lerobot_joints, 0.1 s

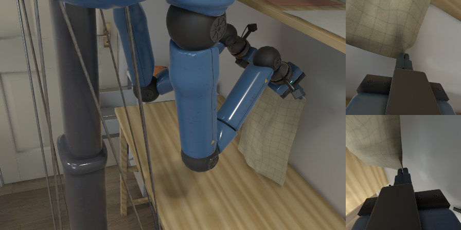R joints -21 6 130 -14 -85 -73, 556 -89 1191, 78 5 -62, 62 -4 78, 3. L joints -17 5 130 -13 -83 -159, 563 115 1192, 80 -2 -60, -7 99 -13, 3. Torso joints 821. Base. Camera -234 -774 1665, 38 76 -52, 91 -41 7
{"right_j1.pos": -21.0, "right_j2.pos": 5.7, "right_j3.pos": 129.8, "right_j4.pos": -13.8, "right_j5.pos": -85.2, "right_j6.pos": -73.1, "right_grip.pos": 3, "left_j1.pos": -17.5, "left_j2.pos": 5.0, "left_j3.pos": 130.0, "left_j4.pos": -12.8, "left_j5.pos": -83.1, "left_j6.pos": -159.4, "left_grip.pos": 3, "t1.pos": 821.4, "forward.pos": 0.0, "left.pos": 0.0, "turn_left.pos": 0.0}

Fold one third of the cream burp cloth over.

{"right_j1.pos": -21.0, "right_j2.pos": 5.7, "right_j3.pos": 129.8, "right_j4.pos": -13.8, "right_j5.pos": -85.2, "right_j6.pos": -73.0, "right_grip.pos": 6, "left_j1.pos": -17.5, "left_j2.pos": 5.0, "left_j3.pos": 130.0, "left_j4.pos": -12.8, "left_j5.pos": -83.1, "left_j6.pos": -159.5, "left_grip.pos": 6, "t1.pos": 821.4, "forward.pos": 0.1, "left.pos": 0.1, "turn_left.pos": 0.0}
